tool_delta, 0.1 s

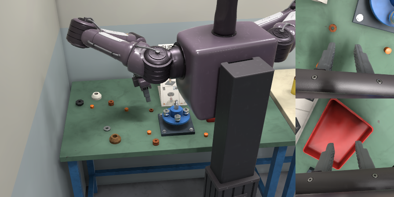R 355 936 1389, 0 100 1, 70 1 -71, 37. L -21 940 1393, 18 98 2, 24 -2 -97, 34. Base. Camera 1047, -1 56 83, 100 2 0

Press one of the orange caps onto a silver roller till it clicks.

R500500500500500500500 L460473519501492495500 B500500500
